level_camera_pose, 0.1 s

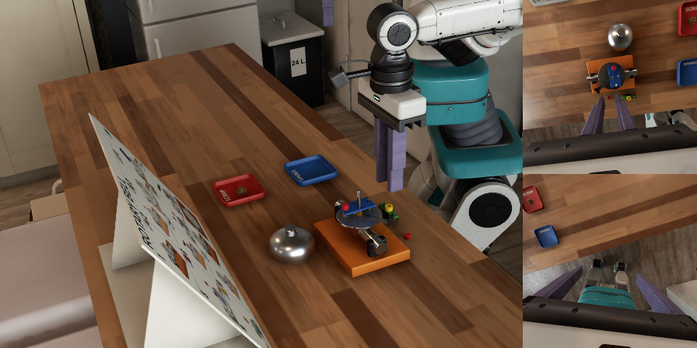R 112 450 1505, 0 100 0, 7 0 100, 128. L 161 574 946, -1 100 0, -36 0 93, 25. Base. Camera 1616, -5 50 87, 100 9 0
R528613626500600500507500600128 L540644487499600500464500593025 B500500500

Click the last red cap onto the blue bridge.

L547655487500600500464500593025
